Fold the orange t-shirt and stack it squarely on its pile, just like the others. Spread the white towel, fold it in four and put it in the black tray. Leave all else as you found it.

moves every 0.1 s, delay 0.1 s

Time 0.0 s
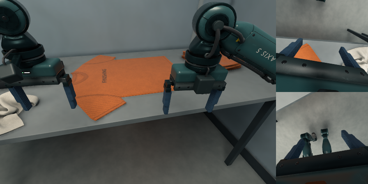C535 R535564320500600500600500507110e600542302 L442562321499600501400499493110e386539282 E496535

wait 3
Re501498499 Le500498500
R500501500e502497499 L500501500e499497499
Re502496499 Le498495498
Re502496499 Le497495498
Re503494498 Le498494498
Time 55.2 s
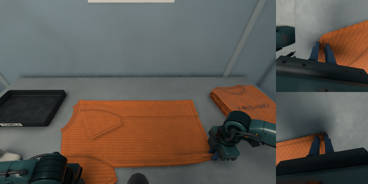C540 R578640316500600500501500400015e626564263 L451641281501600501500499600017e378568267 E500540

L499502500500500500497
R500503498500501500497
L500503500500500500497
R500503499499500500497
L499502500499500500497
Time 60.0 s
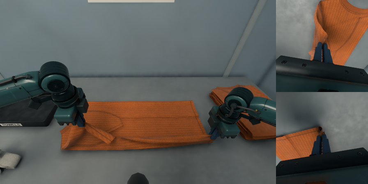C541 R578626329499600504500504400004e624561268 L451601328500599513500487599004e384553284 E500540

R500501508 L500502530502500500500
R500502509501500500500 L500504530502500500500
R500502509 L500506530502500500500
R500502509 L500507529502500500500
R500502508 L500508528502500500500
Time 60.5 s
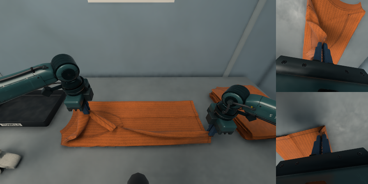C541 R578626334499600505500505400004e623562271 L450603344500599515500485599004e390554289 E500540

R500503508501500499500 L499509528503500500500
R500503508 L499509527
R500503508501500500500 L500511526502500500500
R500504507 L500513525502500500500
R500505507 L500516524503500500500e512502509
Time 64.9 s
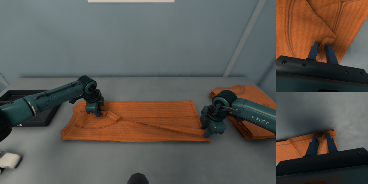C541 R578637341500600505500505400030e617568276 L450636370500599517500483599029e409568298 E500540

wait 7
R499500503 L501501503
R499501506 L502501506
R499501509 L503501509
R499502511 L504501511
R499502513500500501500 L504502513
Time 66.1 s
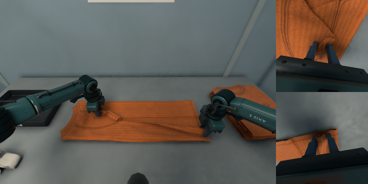C541 R578638343500600505500505400030e616568277 L451637372500599517500483599030e411568300 E500540

R499501515 L504502513
R499500516 L504501513501500500500
R499500516 L504500513
R500500516 L504500514502500500500
R500499516 L504499514
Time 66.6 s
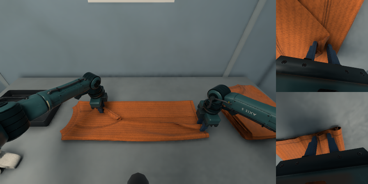C540 R577638351499600505500505400030e611569282 L453637379500598518500482598030e419568303 E500540

R500499515 L504499513502500501500
R500498514 L503498511502500501500
R500497512 L502498509502500500500
R500496510 L501496509502500500500
R500493509 L501494508502500500500
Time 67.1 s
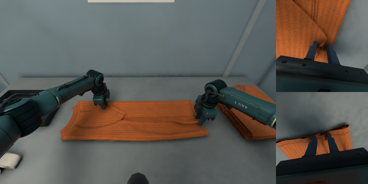C541 R577637358499600505500505400030e607569287 L455637385500598521500479598030e426567305 E500540

R500489508 L502490507502500500500
R500486507 L501487506502500500500
R500485506 L500485505502500500500
R500485505 L499486503502500500500
R500486503 L500487502e494491501
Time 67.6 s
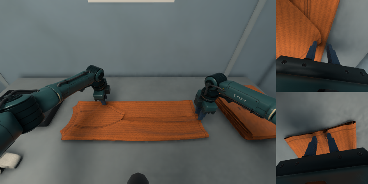C541 R577631362499600505500505400030e605567290 L455631388500597524500476597030e427565306 E500540

R500489502 L500490502501500500500
R500492501 L500492502
R500496500 L500497500
hold
hold
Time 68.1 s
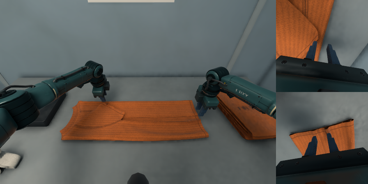C541 R577626363499600505500505400030e605565291 L455626389500597526500474597030e425562307 E500540

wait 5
B499501500
B499505500
B500512500
B501518500
L499501500 B501523501
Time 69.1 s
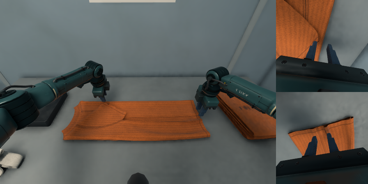C540 R577626363499600505500505400030e606565291 L455626389500597526500474597030e425562307 E500540

B500528501
B500532501
B501534501
B501536501
B501537500
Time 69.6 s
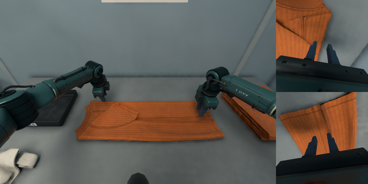C540 R577626363499600505500505400030e607565291 L455626389500597526500474597030e427562307 E500540

B500536500
L500500500 B500534501
B500531501
B501528501
B501524501
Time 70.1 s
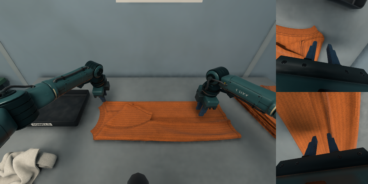C541 R577626363500600505500505400030e607565291 L455626389500597526500474597030e426562307 E500540

B500519500
B500512500
B500506500
hold
hold
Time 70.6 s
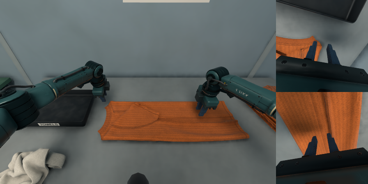C541 R577626363500600505500505400030e605565291 L455626389500597526500474597030e425562307 E500540

hold
hold
R499500500500499500510 L500500500500500500510
R492497498500497500500 L501496500500497499500
R483494495500494500500 L503492500500493498500
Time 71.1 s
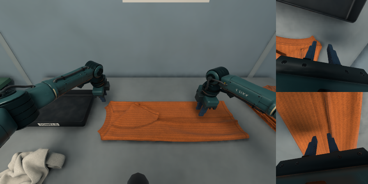C541 R577626363499600505501505400034e605565291 L455626389500597526500474597037e425562307 E500540

R473490492501490499500 L504487500500490497500
R466488490501487499500 L505485500500487497500
R461486489500484499500 L505483501500485496500
R458485489500483499500 L506483500500484496500
R456486488501483499500 L506483500501484495500
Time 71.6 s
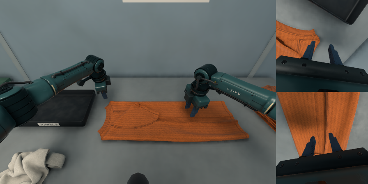C540 R560620358500600506523506403040e603564293 L458619389500597526477475594040e424560307 E500540

R456487488501483499500 L506483500501484495500
R457487488500483499500 L505484500500484495500
R457488489500483499500 L505486500500483496500
R457489490500483499500 L505488500500483496500
R457490490501483499500 L505489500500484496500
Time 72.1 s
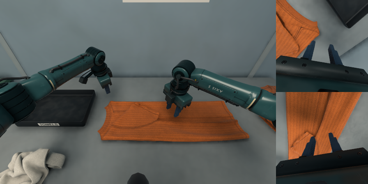C541 R537613352500600507552506415040e595563299 L461611389500596527447477582040e424557308 E500540

R457491489501483499500 L505490501500484495500
R458491490501483499500 L504492501500484495500
R457492490500483499500 L503494500500483496500
R457493491500483499500 L503495500501483496500
R458494491500483499500 L503496501501484495500e500497501
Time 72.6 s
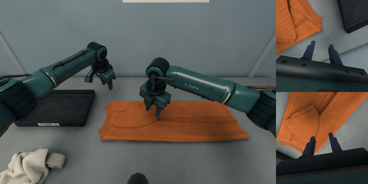C541 R514609347500600508576505435040e581561305 L463606389500596527424482562040e425556308 E500540

R458494491500483499500 L503497501500484495500
R458494491500483499500 L503497501500484495500
R458494491500483499500 L503498500500484495500
R458495492501483499500 L502498500500483495500
R458495492501483499500 L503498500500483495500
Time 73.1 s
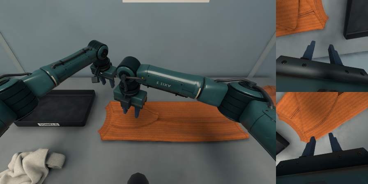C541 R492606343500600508593503462040e563558310 L464605389500596528407490536040e426555309 E500540

R459496492500483499500 L503498500501484496500
R460497492500483499500e462498497 L502498500501484496500
R463497494500484499500 L501499501500485496500
R469498495500487499500 L501500501500488496500
R477499496500490499500 L501500500500491497500
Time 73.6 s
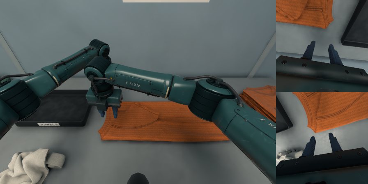C540 R471604339500600508600501491040e544555309 L466604390500596529400497508040e427556309 E500540

R484499497501493500500 L500500500500494498500
R491499498 L500499500500497499500
R497500500500499500500
hold
hold
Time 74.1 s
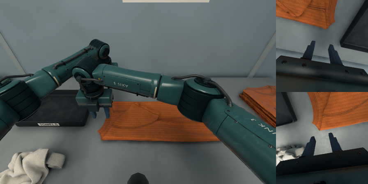C541 R465604338500600509600500500040e536554308 L466604390500596529400500500040e427556309 E500540

hold
hold
L500500501
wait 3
R500502500 L501502500
R500508500e501508500 L501508500e499506500
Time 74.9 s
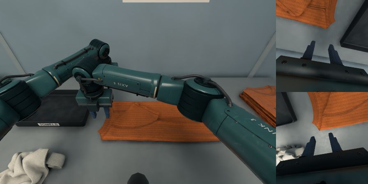C541 R466604338500600509600500500040e536554308 L466604390500596529400500501040e427556309 E500540

R500515500e501516500 L500516500e499514500
R500522500e501522500 L499523500e499521500
R500527500e500525500 L499527500e500525499
R500528500e500526499 L500528500e500526499
R500525500e500524500 L500524500e500524500
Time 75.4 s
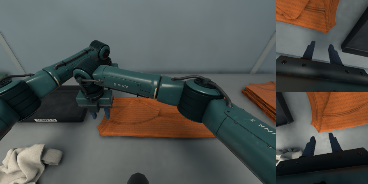C540 R466605338500600509600500500040e536553308 L466605390500596529400500501040e427555309 E500540

R500523500e500523500 L500523500e500523500
R500522500e500523500 L500522500e500523500
R500522500e500523500 L500522500e500523500
R500519500e500521500 L501519500e500521500
R500512500e500515501 L500512500e499515500
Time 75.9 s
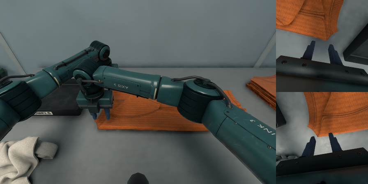C541 R466605338500600509600500500040e536553307 L466605390500596529400500501040e427555309 E500540

hold
hold
hold
hold
hold
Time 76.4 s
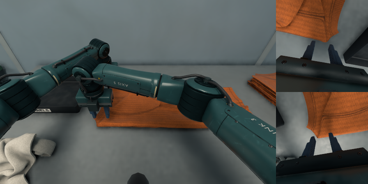C540 R466603338500600509600500500040e536553308 L466603390500596529400500501040e427555309 E500540

R499509500 L500509502500499500500
R498517500499500500500 L500517503
R497522501 L500521504
R497520501499500500500 L500519504
R498513500 L500512502
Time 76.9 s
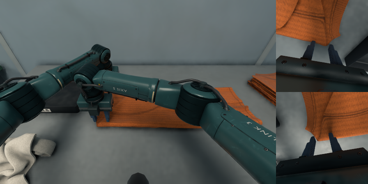C541 R465610338500600508600500500040e535556307 L466610391500596529400500500040e429558309 E500540

hold
L500500500
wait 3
R500501500 L500501500
R500503501 L500502501
R500504501 L500504501
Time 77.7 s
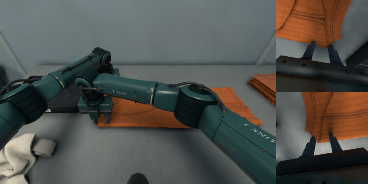C540 R464612338500600507600500500040e534557306 L466612392500596529400500500040e430559309 E500540

R500504500 L500504501
R500503499 L500503501
L500503501
R500502500 L500504501
L500504501
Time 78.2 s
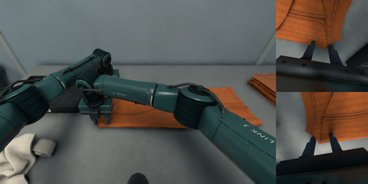C540 R464614338500600507600500500040e534558306 L466614392500596529400500500040e431559309 E500540

R500503501
L500504500
hold
R500503500
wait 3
R500503501500501501497 L499504500500500501497
hold
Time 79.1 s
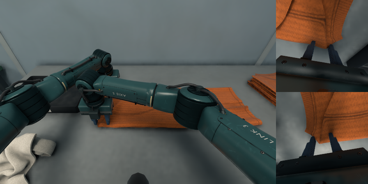C540 R464614339500600507600500500040e534558306 L466614393500596529400500500040e432560309 E500540

R500503500499500501497 L499504500500500500497
L499505500
R499503500500500500497 L498505500499500501497
hold
R499503500500500500497 L498505500500500501497
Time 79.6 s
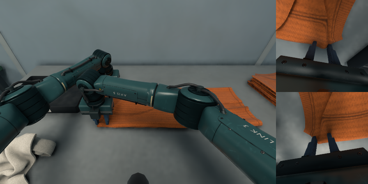C540 R465614339500600507600500499032e534558306 L466614393501595530400501500032e431560309 E500540

hold
R499503500500500501497 L498505500499499501497
hold
R499504500499500501497 L498505500499500501497
hold
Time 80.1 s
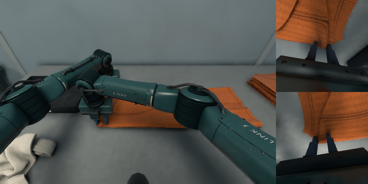C540 R464614339500600508600500499026e534558306 L466614393500596530400500500027e432560309 E500540

R499503500500500500497 L498505500500500500497
hold
R499503500500500501497 L497505500500500501497
hold
R499504500500500500497 L498505500499500501497
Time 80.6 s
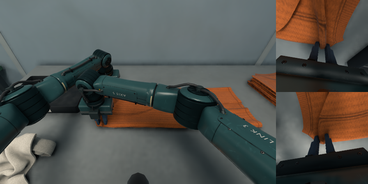C540 R465614339500600507600500499018e534558306 L466614393501595530400501500019e431560309 E500540

hold
R499503500500500500497 L498506500499499501497
R499503500499500501500
R499503500499500501497 L497505500499500501497
hold
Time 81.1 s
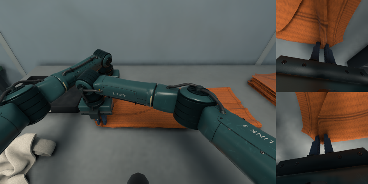C540 R464614339500600507600500499013e533558306 L466614393500595530400500500014e432560309 E500540

R499504500500500500497 L498505500500500500497
hold
R499503500
L498505500499500501500
hold
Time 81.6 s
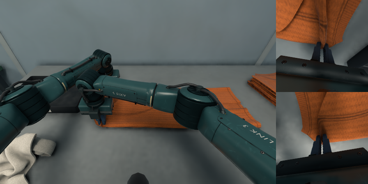C540 R464614339501600507600499499007e533558306 L466614393501595530400501500010e431560309 E500540

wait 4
L498506500
R499504500
L498505499
hold
R499503500
L498506500
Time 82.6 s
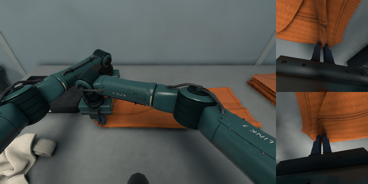C540 R464614339501600507600500499007e533558306 L466614393500595530400500500010e431560309 E500540

hold
hold
L498506500499500501495
L498505500499500501495
L498505500499500500495
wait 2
L498505499
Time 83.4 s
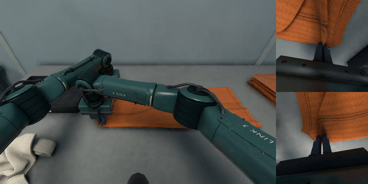C540 R464614339501600507600500499007e533558306 L466614393501596530400501500003e432560309 E500540

hold
hold
hold
R500498500 L498500500500500501500
R500493500 L498495499
R500486500501499501500 L499488499
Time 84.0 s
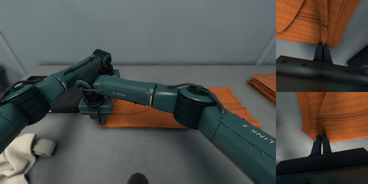C540 R464614338500600507600500499006e533558306 L466614393501595530400501500003e431560309 E500540

R501480500501499501495 L500481500
R501477500501500500500 L501476500501500500500
R501476500 L500476500
R500475500501500500500 L500476500501500501500
R502476500 L501475500
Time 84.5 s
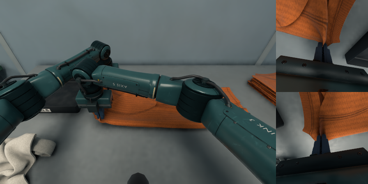C541 R465604338500600509600500500003e535553307 L466604392500595531400500500003e429556309 E500540

R501478500 L501478500501500500500
R501481500 L500482500501500500500
R500486500501500500500 L500487500
R500491500 L501490500
R500495500
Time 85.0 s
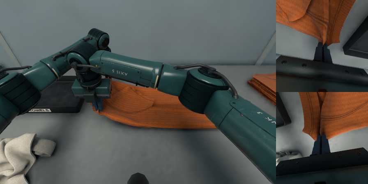C541 R465593338500600510600500500003e536547308 L466593392499595532400499500003e428552310 E500540

hold
L500500500
hold
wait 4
R500496500 L500496500501500500500
R501491500 L501491500
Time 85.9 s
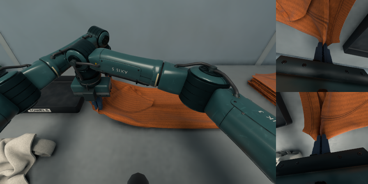C541 R465592338500599510600500500003e536547308 L466592392499595532400499500003e429551310 E500540

R501485500501500500500 L501485500502500500500
R501481500502500500500 L501481500
R501478500502500500500 L500478500502500500500e496488500
R501477500502500500500 L501476500502500500500
R501476500 L501476500502500500500
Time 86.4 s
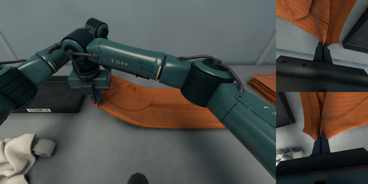C541 R466584338499599512600501500003e536542309 L467584392499594535400499500003e427547310 E500540

R502477500502499499500e500479500 L501476500502500499500
R501477500 L501476500503500499500
R501477500502500500500 L500476500
R501480500e502483498 L501479501502500500500
R501483501501500500500e500482498 L501482501
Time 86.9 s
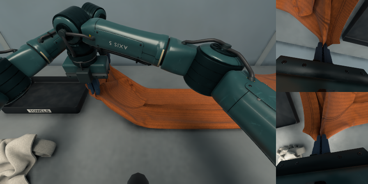C540 R466572338500599515600500500003e537534309 L467572392500592539400500500003e426542310 E500540

R501486501e499486498 L501486500501500500500
R500490500501500500500 L500490500501500500500
R501496500
hold
R500500500 L500500500
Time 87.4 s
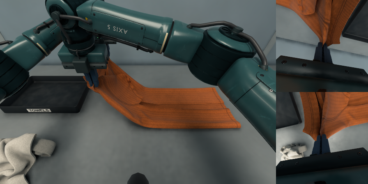C541 R467565338500599517600500500003e537527308 L467565392500591541400500500003e427539310 E500540

hold
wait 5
Le497493499
hold
Le496491498
hold
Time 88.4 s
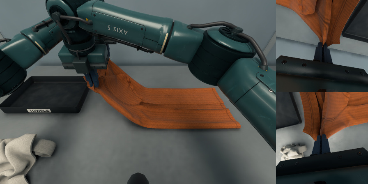C541 R467565338500599517600500500003e537528308 L467565392500591541400500500003e426537310 E500540

hold
hold
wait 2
B500499500
B500496500
B500492500
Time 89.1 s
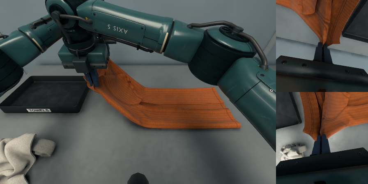C541 R467565338500599517600500500003e537527308 L467565392500591541400500500003e426535310 E500540

B500488500
B500484500
B500480500
B500477500
B500474500
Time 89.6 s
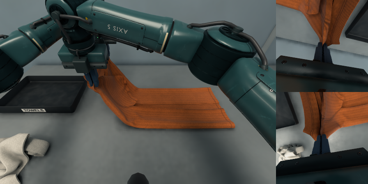C541 R467565338500599517600500500003e537527308 L467565392500591541400500500003e426535310 E500540

B500471500
B500468500
B500466500
B500464500
B500462500
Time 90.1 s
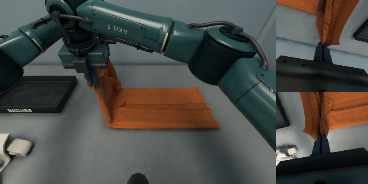C541 R467565338500599517600500500003e537527308 L467565392500591541400500500003e426535310 E500540

B500461500
B500461500
B500461500
B500461501
B500461501
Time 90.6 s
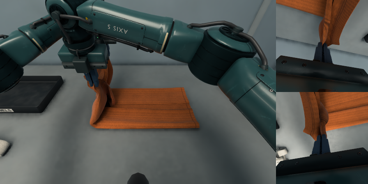C541 R467565338500599517600500500003e537527308 L467565392500591541400500500003e426535310 E500540

B500462500
B500463500
B500465500
B499467500
B499470500
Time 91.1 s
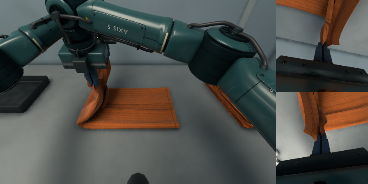C541 R467565338500599517600500500003e537527308 L467565392500591541400500500003e426535310 E500540

B500473500
B500476500
B500480500
B500483500
B500487500
